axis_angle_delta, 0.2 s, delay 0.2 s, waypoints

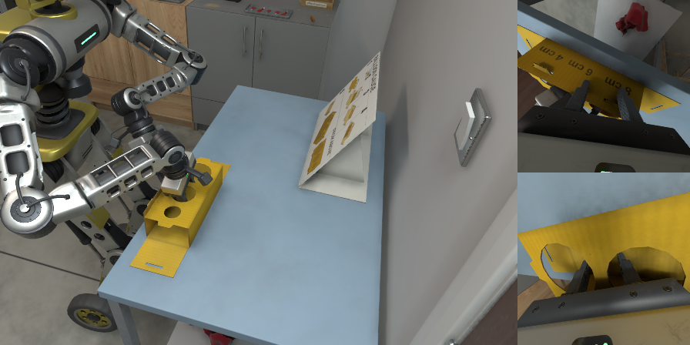R 388 -160 823, 6 34 -94, -8 -94 -34, 48. L 334 -145 865, 52 -29 -80, 10 96 -28, 51. Base. Camera 637 -871 1537, -7 76 -65, 99 14 6

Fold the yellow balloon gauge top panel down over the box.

right position: 0.0 0.0 -1.2; rotation: 0.96 0.27 0.02 0.7; gripper: 5.0
left position: -0.5 0.3 -0.3; rotation: 0.11 -0.31 0.94 0.3
base: 0.0 0.0 0.0
